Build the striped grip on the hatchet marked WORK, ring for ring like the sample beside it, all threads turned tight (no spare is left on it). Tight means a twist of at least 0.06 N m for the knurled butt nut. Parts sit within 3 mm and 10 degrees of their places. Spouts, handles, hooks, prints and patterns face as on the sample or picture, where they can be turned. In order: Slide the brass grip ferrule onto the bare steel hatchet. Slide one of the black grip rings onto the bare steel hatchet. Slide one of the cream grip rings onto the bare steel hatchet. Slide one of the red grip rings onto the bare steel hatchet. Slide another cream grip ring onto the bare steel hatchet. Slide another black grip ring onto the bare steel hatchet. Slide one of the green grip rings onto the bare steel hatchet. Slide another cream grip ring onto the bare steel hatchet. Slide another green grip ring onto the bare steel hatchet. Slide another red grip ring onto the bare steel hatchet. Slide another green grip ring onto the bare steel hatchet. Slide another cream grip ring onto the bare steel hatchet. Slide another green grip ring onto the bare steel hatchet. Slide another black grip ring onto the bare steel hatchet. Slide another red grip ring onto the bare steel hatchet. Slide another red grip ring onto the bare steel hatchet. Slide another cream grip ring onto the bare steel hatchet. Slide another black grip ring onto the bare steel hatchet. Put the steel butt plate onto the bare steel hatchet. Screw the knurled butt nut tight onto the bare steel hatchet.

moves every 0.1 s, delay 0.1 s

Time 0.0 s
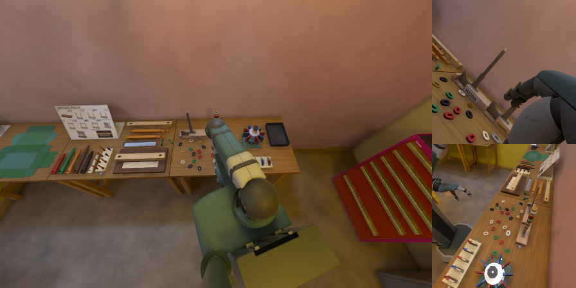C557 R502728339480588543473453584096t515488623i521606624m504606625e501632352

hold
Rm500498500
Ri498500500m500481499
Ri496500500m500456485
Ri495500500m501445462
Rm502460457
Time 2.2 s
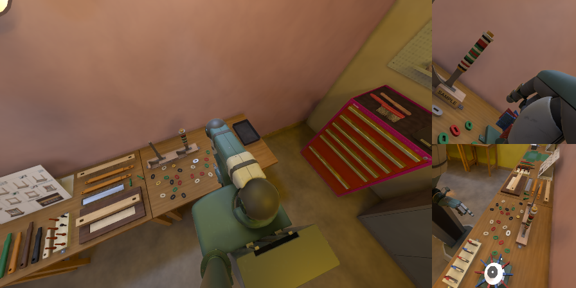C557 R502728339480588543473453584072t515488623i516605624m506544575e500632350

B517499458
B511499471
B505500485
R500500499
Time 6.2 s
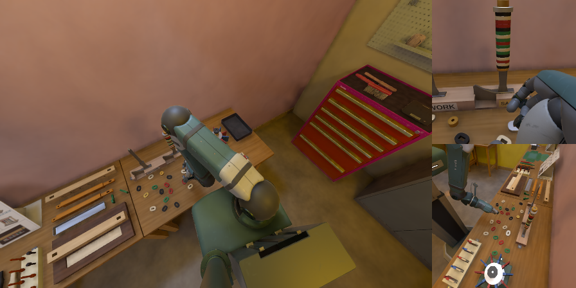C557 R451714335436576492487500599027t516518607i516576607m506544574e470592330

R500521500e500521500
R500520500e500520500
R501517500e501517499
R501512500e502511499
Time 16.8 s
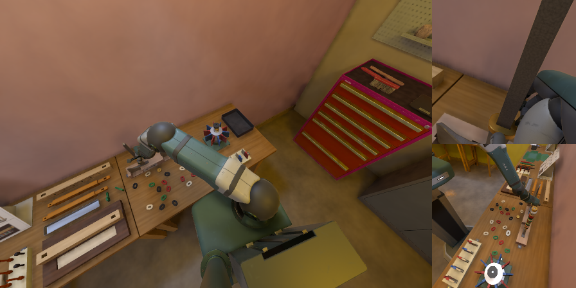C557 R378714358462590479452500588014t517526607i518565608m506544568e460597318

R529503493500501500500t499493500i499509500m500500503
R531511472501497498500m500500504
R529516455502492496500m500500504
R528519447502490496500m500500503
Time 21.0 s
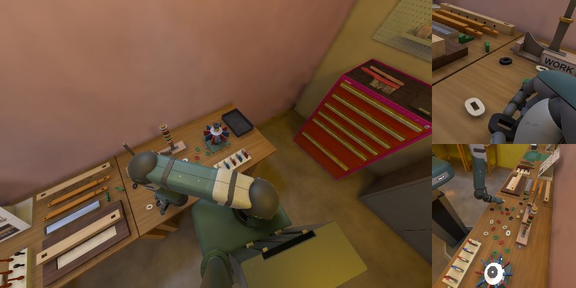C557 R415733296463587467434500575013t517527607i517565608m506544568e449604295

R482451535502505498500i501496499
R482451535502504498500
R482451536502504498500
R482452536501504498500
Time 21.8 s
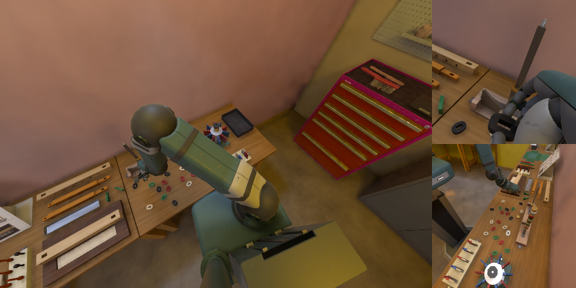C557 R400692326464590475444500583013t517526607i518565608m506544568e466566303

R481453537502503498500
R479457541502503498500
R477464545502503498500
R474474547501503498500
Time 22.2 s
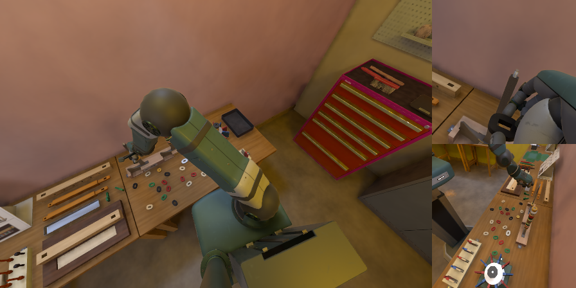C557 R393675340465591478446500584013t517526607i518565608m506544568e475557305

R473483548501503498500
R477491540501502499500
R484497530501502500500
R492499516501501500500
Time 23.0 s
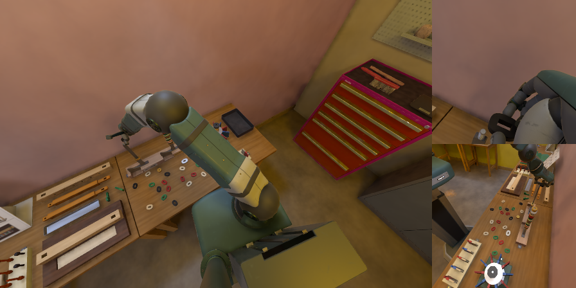C557 R380667363467592481450500587013t517526607i518565608m506544568e473564312

R495501490500499501500
R490502483499498502500
R492503487
R497503494
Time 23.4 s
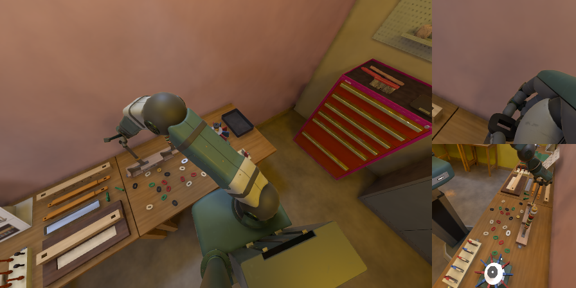C557 R378667359466592480449500586013t517526607i518565608m506544568e472565311

R500503499
R500503500
R500504500
R500506500
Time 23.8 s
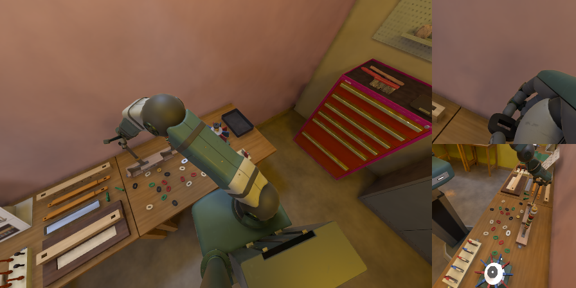C557 R377668358466592480449500586013t517526607i518565608m506544568e471565311

R501509500499501501500
R500510500499502502500
R500511500499502502500
R501513500499502502500
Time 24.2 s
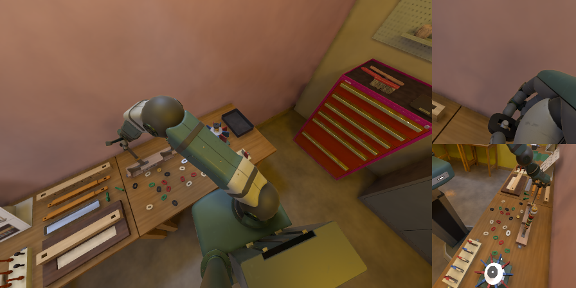C557 R377672358464591479450500587013t517526607i518565608m506544568e470567311

R501522500
R500531500
R500538500
R500541500
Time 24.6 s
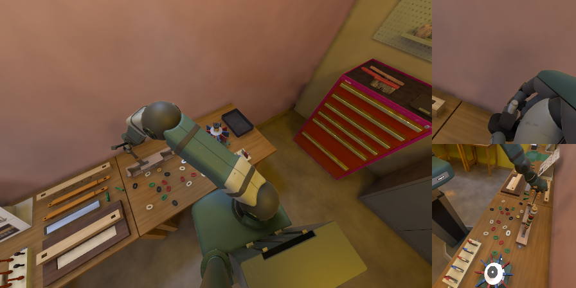C557 R377683358463590479452500588013t517526607i518565608m506544568e467573313

R501543500
R501542500
R501541501
R500538501
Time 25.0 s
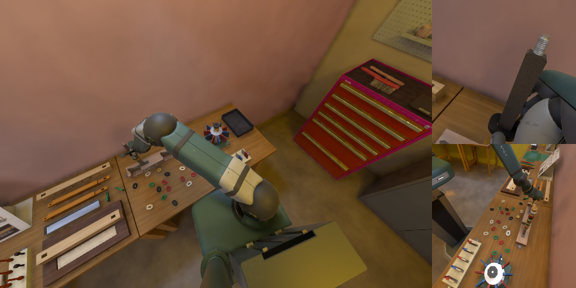C557 R377701358463590479452500587013t517526607i518565608m506544568e462585316

R501529500
R501519500
R501508500
hold
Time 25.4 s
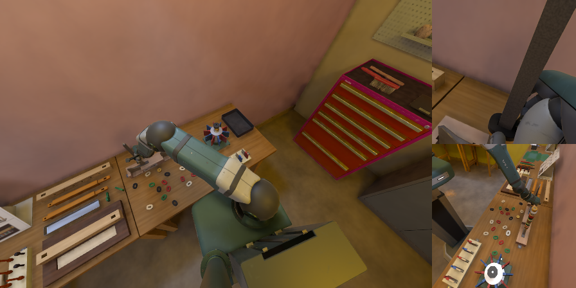C557 R377712358462590479452500588013t517526607i518565608m506544568e460595317

hold
Rt499500500i500498499
R500500500500499499500t499500500i500499500
Rt500498500i500502500
R501499501501499499500t500499500i500501500
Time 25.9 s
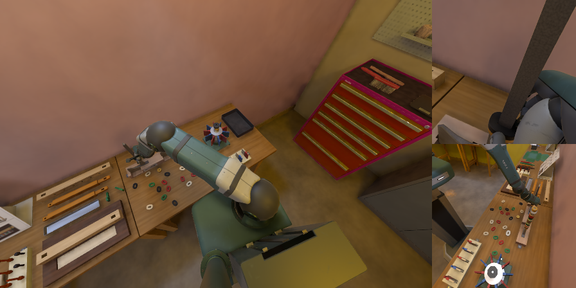C557 R377712358463590479452500587013t517526607i518565608m506544568e460596317

R510498506500502500500t500497500i500503500
R520497509499504501500t499495500i499506500
R532502504500504500500t499494500i499508500m500500503
R540507495501501499500m500500504
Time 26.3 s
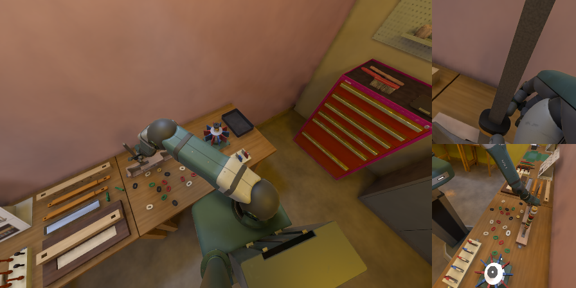C557 R381711360463591480453500588019t517523607i518569608m506544568e461594319

R545513484502498497500m500500504
R547517477502497496500m500500503
R549520474502496495500
R548520474502496495500
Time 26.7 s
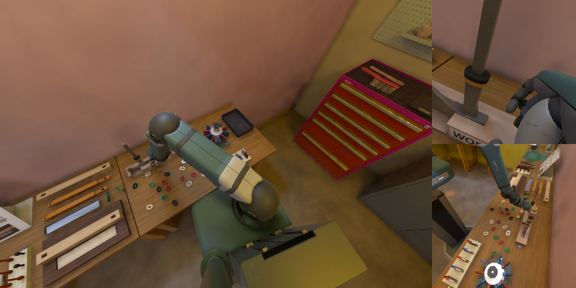C557 R400716354466592482452500588026t516519607i517575608m506543573e464589320

R548519474502496496500m500500501
R548519473503496496500
R548520473503495495500
R548520473502495495500
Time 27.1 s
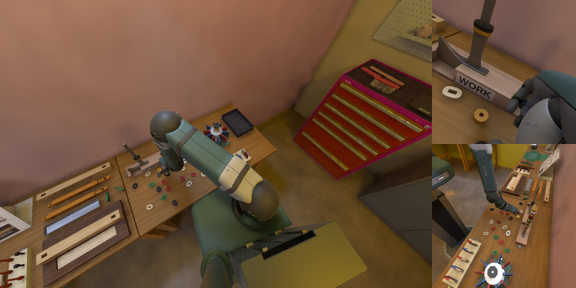C557 R418723345472594483448500585026t516519607i517575608m506543574e464589321

R549520473502496495500
R548519474503496496500
R547519475503496496500
R544518476502496496500
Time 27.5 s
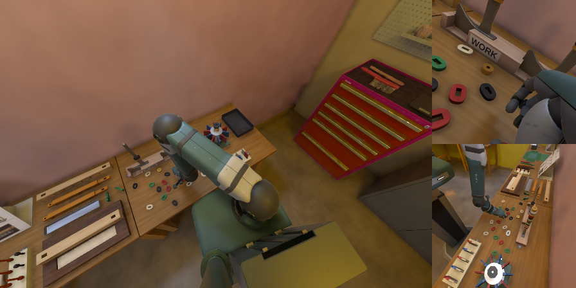C557 R441733332480597486442500581026t516519607i517575608m506543574e464595323

R535514481502497497500
R524510487501498498500
R512505493
R504502497
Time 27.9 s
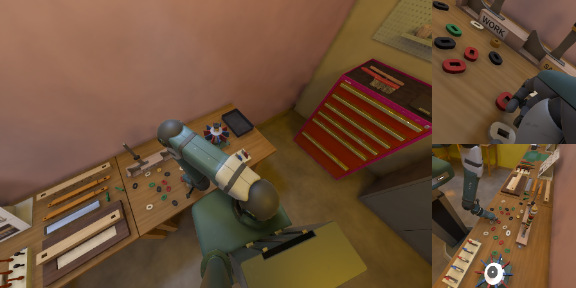C557 R456739323485598488438500579026t516519607i517575608m506543574e464604326

R500500500500500500500
hold
hold
hold
R499504507500501500500t500502499i500498499
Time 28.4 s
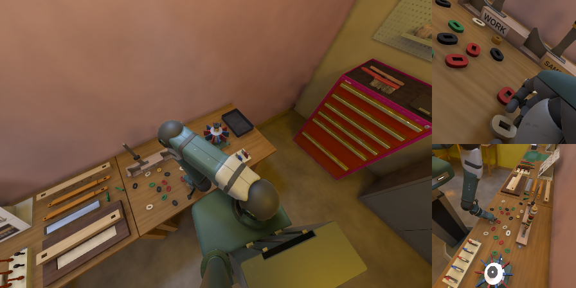C557 R457739323485598488438500579026t516519607i517575608m506543574e464605326

R497508512500502500500i500497499m500500497
R498510511500502500500i500498499m500500499
R499509506t500502500i500498500m500500498
R499508502t500503500i500495500m500500502
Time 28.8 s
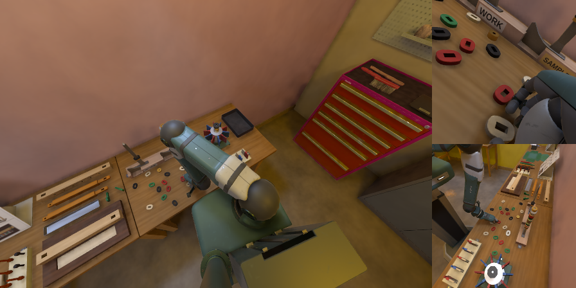C557 R457743326485598489440500580023t516520606i517573607m506543573e465607327

R500508500
R501505500t501504500i501495500
Ri501496500
Rt501503501i501496501
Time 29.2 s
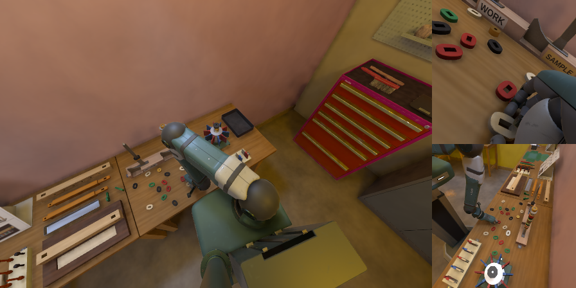C557 R457745327485598489440500580016t517524606i517567607m506543574e465610328

Rt500503500i500496500
Rt500499500i500499500m500500499
Rt500500499i500499499m500500497
R500501500499502501500t500503499i500497499
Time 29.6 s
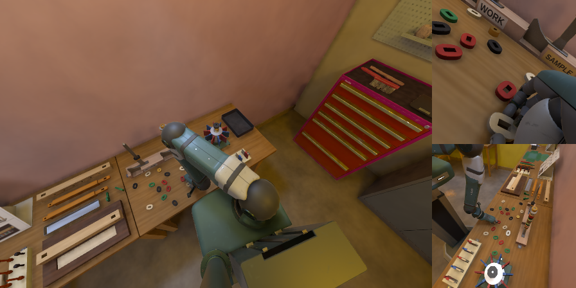C557 R457745327485598489440500580014t517525606i518565608m506543574e465609328

R500501500497508505500m500500497
R501500500494514510500t500502500m500500497
R501501500491522517500
R502502500489526523500m500500498
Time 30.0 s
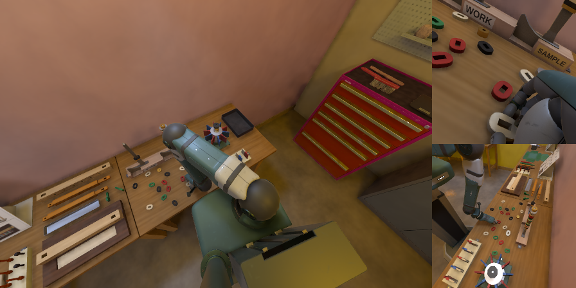C557 R456745327473595486452500588013t517526606i517565608m506543570e465611328

R502502500491523523500
R501500500494516518500
R499490501497508510500
R494476504
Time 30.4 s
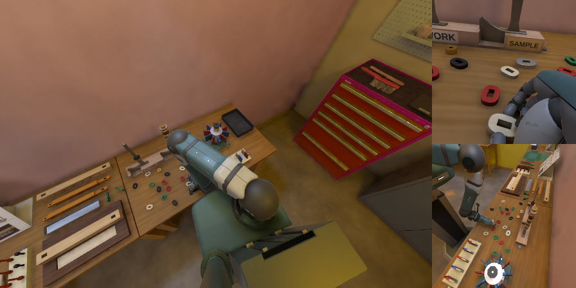C557 R455744327444582488479501598013t517526607i517565608m506543568e466622329

R482464509501498500500
R469459515501496499500
R462457518500496498500
R461456518500496498500
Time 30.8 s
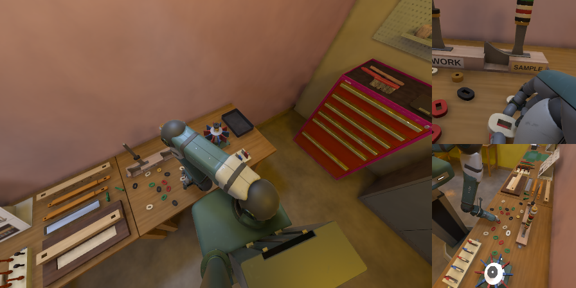C557 R446729332444582487477500597013t517526607i517565608m506543568e465607328

R461455518500496498500
R461454518501496498500
R461455518501496499500
R461455519501497499500
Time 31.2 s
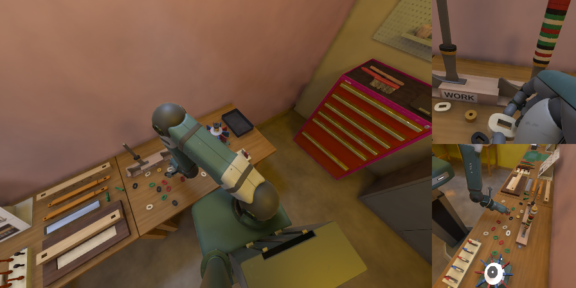C557 R432712338447583484472500596013t517526607i517565608m506543568e468582322

R461455519500497498500
R461455519500497498500
R461455519501497499500
R461456519501497499500
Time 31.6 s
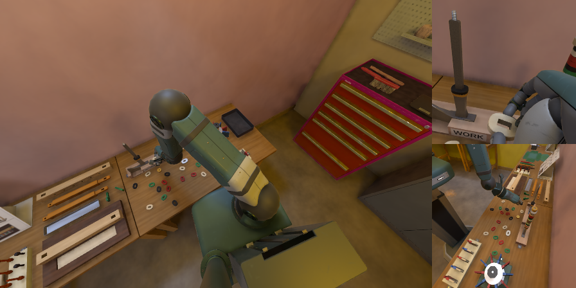C557 R413691348450585482467500595013t517526607i517565608m506543568e473566315

R460457519501497498500
R459457520501497498500
R457463521501497499500
R457471521500498499500
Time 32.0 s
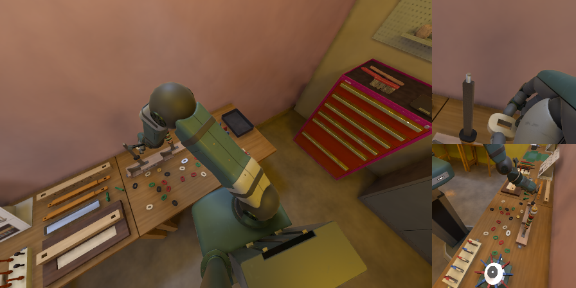C557 R396673356453586481463500593013t517526607i517565608m506543568e477558311

R462482518500498499500
R472492514
R485497508501499500500
hold
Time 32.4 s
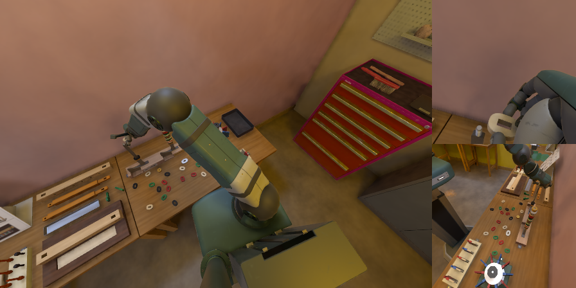C557 R382667363455587480461501592013t517526607i517565608m506543568e474562312

hold
hold
R495501495500498499500
R491502490501496498500
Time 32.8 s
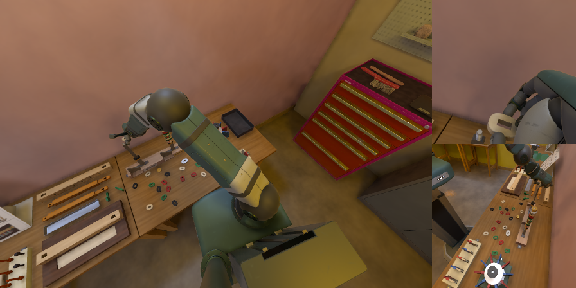C557 R382666363455587481461500592013t517526607i517565608m506543568e474563312

R489502488501495497500
R491502489501495498500
R494502493501497499500
R498502497
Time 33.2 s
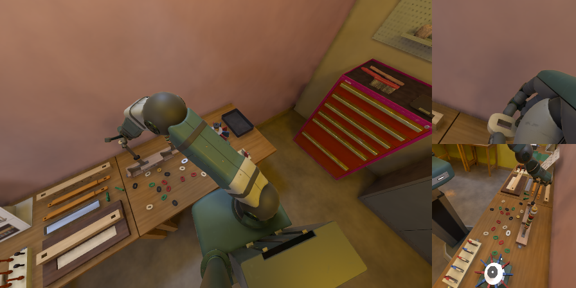C557 R378667358459589479454500589013t517526607i517565608m506543568e472564311

R500503500
R501503500
R500504500
R500506500
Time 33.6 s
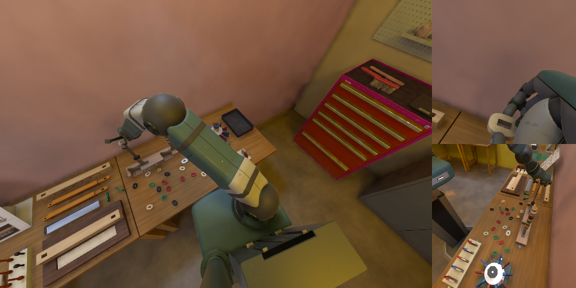C557 R377669358460589479454500589013t517526607i517565608m506543568e471565311

R500508500500499499500
R501510500501498498500
R500510500501498498500
R500512500501498498500
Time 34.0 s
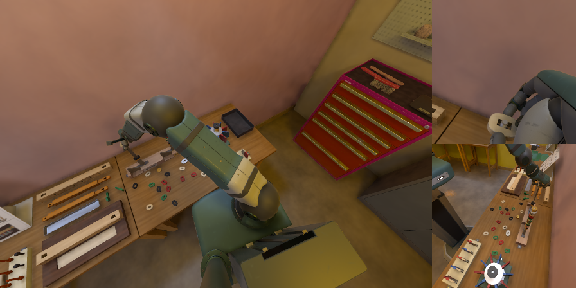C557 R377672358462590479452500588013t517526607i517565608m506543568e470567311

R500520500
R500529500
R500535500
R501539500
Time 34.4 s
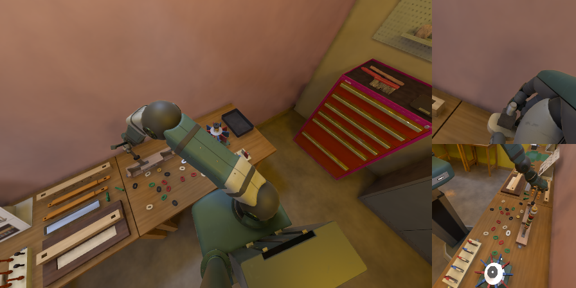C557 R377682358463591479451500587013t517526607i517565608m506543568e467572313

R501541500
R501541500
R500539500
R500536500
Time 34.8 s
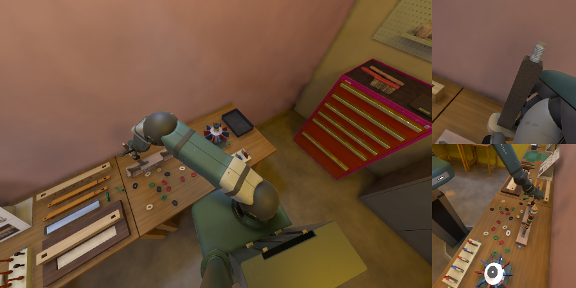C557 R377699358463591479451501587013t517526607i517565608m506543568e463584316

R501527500
R501518501
R501508501
hold
